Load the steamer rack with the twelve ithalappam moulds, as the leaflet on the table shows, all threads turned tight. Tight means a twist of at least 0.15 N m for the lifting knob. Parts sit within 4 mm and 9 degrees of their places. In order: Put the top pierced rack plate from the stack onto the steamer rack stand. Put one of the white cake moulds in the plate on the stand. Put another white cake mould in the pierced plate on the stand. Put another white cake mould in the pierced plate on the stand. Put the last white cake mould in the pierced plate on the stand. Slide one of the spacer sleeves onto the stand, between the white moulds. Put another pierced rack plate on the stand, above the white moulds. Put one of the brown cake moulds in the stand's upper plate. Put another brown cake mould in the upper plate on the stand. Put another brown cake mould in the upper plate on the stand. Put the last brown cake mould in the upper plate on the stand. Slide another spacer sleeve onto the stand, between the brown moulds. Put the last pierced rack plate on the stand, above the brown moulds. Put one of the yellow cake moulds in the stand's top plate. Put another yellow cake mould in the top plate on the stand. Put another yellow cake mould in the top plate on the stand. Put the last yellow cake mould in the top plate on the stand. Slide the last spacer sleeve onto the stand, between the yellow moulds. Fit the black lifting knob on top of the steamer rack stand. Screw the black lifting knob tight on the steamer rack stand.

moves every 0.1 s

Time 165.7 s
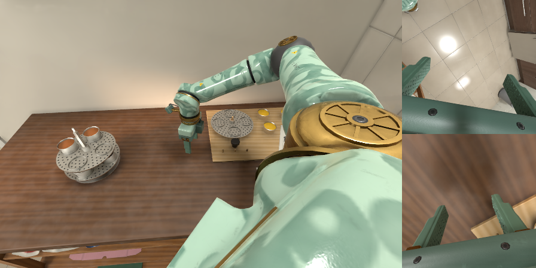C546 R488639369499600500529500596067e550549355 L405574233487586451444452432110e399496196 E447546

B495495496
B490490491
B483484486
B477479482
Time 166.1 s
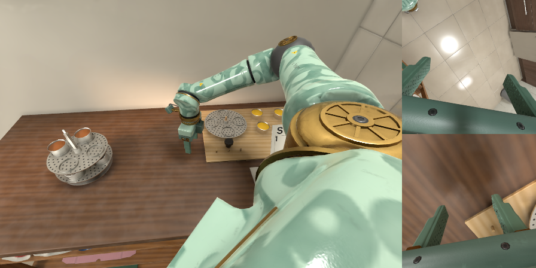C546 R489639369500600500529500596067e552549355 L405575233487586451444453432110e401496196 E447546

B473474478
B471472476
B471473476
B473474478
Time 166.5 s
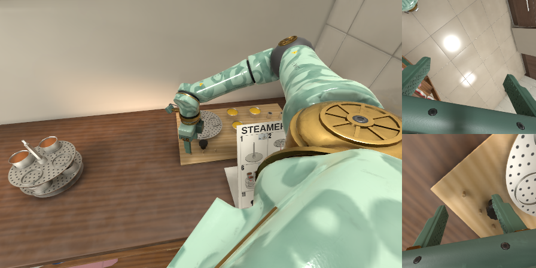C546 R489639369500600500529500596067e551549355 L405574233487586451444453432110e400496196 E447546

B476477481
B481482485
B488489490
B495494495
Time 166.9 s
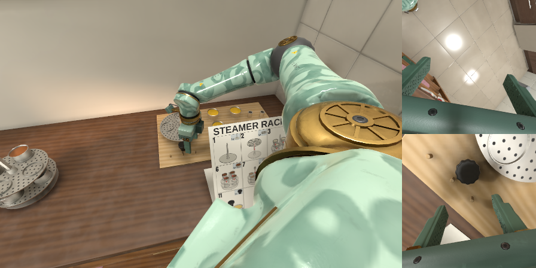C546 R488639369499600500529500596067e550549355 L405574233487586451444452432110e399496196 E447546

B496494496
B492489492
B486483486
B481477482
